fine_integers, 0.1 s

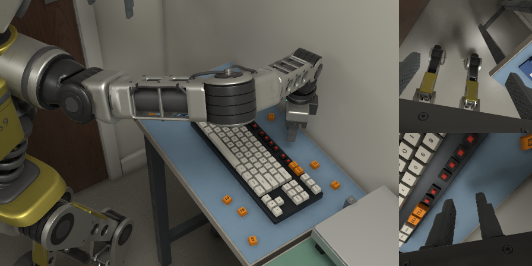R 364 -545 65, 0 1 -100, 92 38 0, 27. L 404 -3 207, 0 0 -100, 0 -100 0, 110. Base. Camera -493 -780 1025, 58 33 -75, 50 -87 0
36369,-54524,6452,-17419,-26114,-75,2710,40366,-317,20652,31409,5,-12,11000,0,0,0

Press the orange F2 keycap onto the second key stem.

35071,-59791,5737,-13409,-28369,98,2710,40361,-338,20623,31420,5,-7,11000,-1,1,0
